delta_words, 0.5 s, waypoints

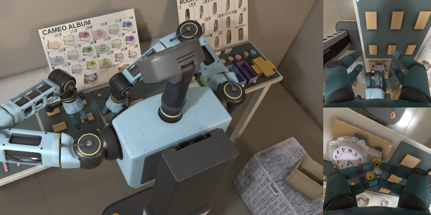R -59 1147 791, -11 99 9, -64 0 -77, 8, tips 19 -12 109, 19 12 109, -19 7 109, -19 -4 108. L -187 1065 715, 16 98 8, -45 0 89, 70, tips 19 43 131, 19 -43 131, -19 -43 131, -19 43 131. Base. Camera 1204, 10 80 59, 99 -12 0

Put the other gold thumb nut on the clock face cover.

R left 4 near 8 ccw 26 open 10t500495500i500506500m500506500r500495500 L right 0 close 1t500500500i500500500m500500500r500500500 B500500500
